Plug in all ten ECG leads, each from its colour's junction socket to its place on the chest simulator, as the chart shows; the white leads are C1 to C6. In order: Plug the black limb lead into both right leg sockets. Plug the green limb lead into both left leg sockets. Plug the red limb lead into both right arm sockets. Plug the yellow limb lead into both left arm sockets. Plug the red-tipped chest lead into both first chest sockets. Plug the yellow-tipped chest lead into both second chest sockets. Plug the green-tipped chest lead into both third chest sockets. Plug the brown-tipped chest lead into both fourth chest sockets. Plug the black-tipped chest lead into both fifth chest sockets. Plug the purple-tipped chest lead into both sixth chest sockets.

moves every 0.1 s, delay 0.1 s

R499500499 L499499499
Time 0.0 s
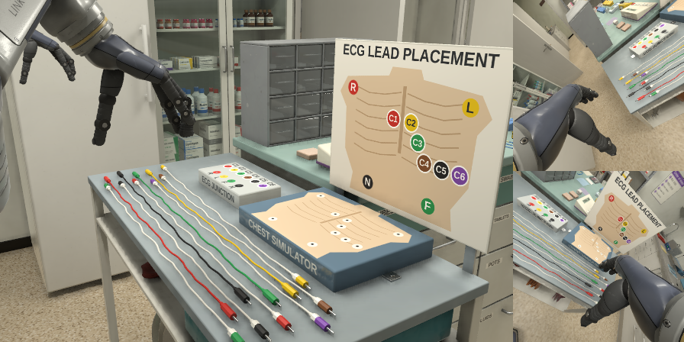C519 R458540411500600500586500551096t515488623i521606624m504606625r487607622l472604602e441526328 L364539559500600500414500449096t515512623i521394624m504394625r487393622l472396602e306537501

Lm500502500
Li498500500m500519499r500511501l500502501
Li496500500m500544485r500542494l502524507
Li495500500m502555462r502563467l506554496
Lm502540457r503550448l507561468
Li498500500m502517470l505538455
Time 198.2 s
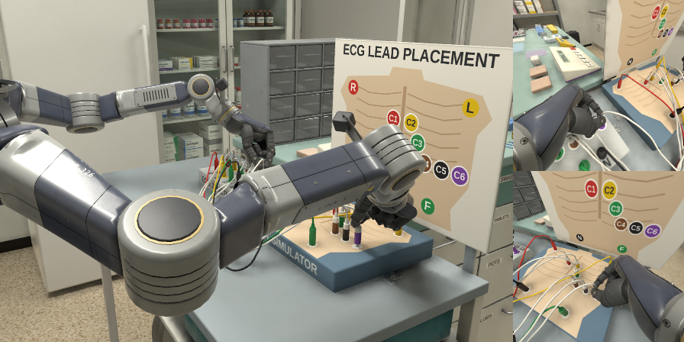C519 R543585433465582546579500561000t515539624i517554625m506543570r490540562l479540556e478554347 L502585513515582445404500473000t516460624i516445624m506456571r490460563l479461556e392558536

R498501500t501510497m500500497r500500497l500500498 L499502500t501486495i502513495m500500497r500500497l500500498
R499503500i501491497m500500497r500501497l500500498 L499504500t501488496i502511496m500500497l500500498
R499506499t501509497m500500497l500501498 L499506500t500491497i501509497m500500497r500499497l500499498
R500509499i501492497m500500497l500501498e500501501 L499509501t500493498i501506498m500500497l500499498
R500511499t500508497i501493497m500501498r499501499 L499512501t500494498i501505498m500500497
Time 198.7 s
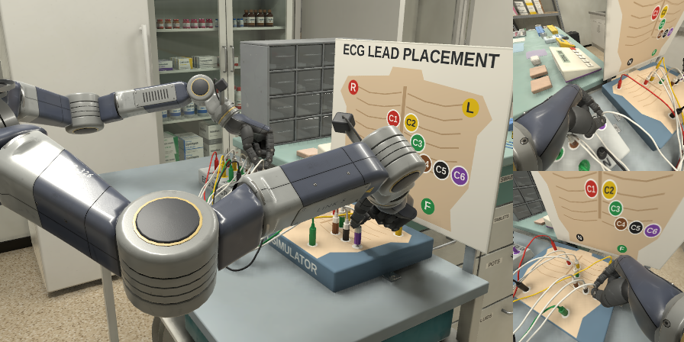C519 R543585432465581546579500561000t515539624i516554625m506544565r490541558l479540552e478555348 L502585513516582445404500473000t516460624i516445625m506456566r490460559l479460553e392558536

R500513500t500507498i501493498l500501499 L499514501t500496499i501504499m500500499r500498500l500499500
R500515500499500500500t500508498i501492498r500501499 L500514500t499496499i501503499m500500501r500499501l500500501
R500514500t500512496i502488496r500501499 L500514500501500501500t498494498i500505499m500500502
R499512499i502489496 L499515499
Rt499509497i501492497 Lt497493498
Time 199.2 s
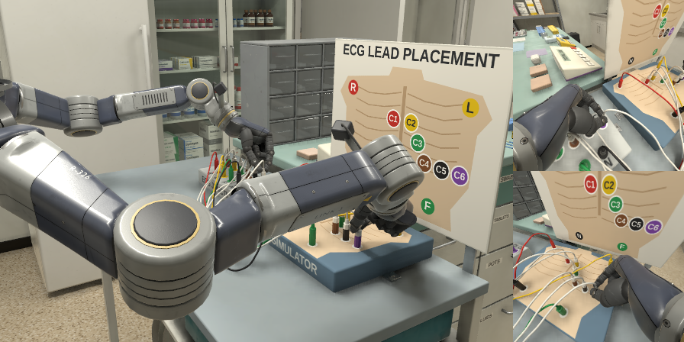C519 R543587432466581547580499561000t517538624i516554625m506545563r490542556l478542551e478556348 L502587513517581444404501473000t519460624i517445625m506456565r490458558l478459553e391560536

Rt499507498i501494498 Lt498494498m500500499
R499512499t498506498i500495498l500500501 Lt497495499i500503499m500500499
Rm500500501r500500501 Lt497496499i500502499m500500501r500500501l501500501
R499510499t498506499i500496499 L500510498t497497499m500500502
R499504499t498502499i500500499m500499503r500499502l501498502 L500504498t497501499i500498500r500500502l500500502e501494502
R500496498t498494500i499507500m500499503r500499504l501499502 L499495499t497508500i499493501m500499503l500501504e500492503
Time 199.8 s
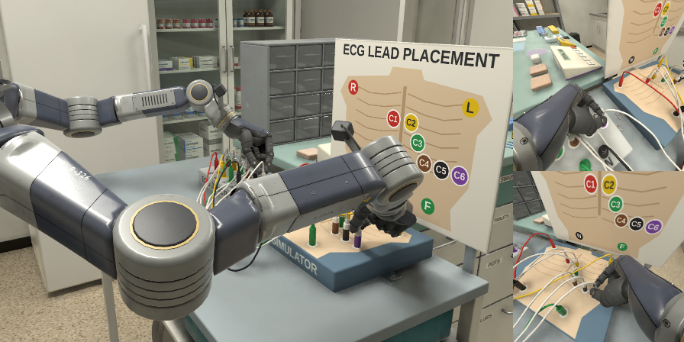C519 R543587432466581547580499561000t517538624i516555625m506545564r490542557l478542552e478556348 L502588513517582445404501473000t518461624i516445625m507456567r490458559l479459554e391560535

R502488494t498489500i499512500m500499508r500498507l500499504 L496487504t498512500i499489501m500501507r500500502e498491504
R503480488499501499500t498489500i499512501m500500504r500499506l500499503 L491478509501499501500t499511500i499489500r500500502l500500503e494488506
R499473481494501496500i499507500r500499505 L481471510507497503500i499494500l500500502
R495470476489502492500m500500502r500500502l500500502 L472469508513495505500r499500502
R491471473487503491500m500499503r500500501e493470480 L466472505515494506500
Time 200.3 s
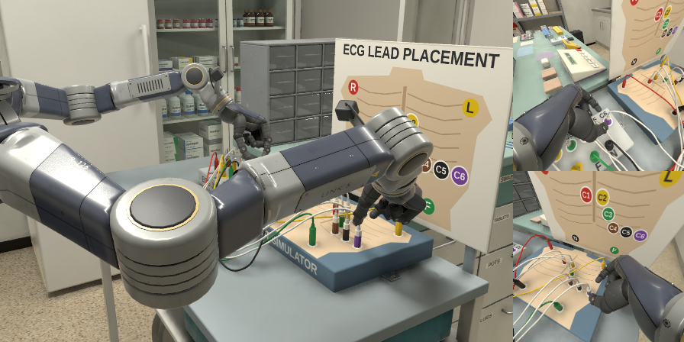C519 R545579426469586541580500559014t515526624i515567625m507544570r490540565l478540556e477550345 L497578517514586452405499470013t515473624i515433625m507457574r490458563l478460558e388553539

R488475471486503491500e489469478 L463476501515494506500r500500502
R485478471486503491500m500500502l501500502e486471478 L462479498515493507500l501501501
R483480471486503491500e484474479 L460481496515493507500
R482480471486503491500e482472481 L460481496515494507500r500501501
R482480471487503491500l500499501 L461481496515494507500
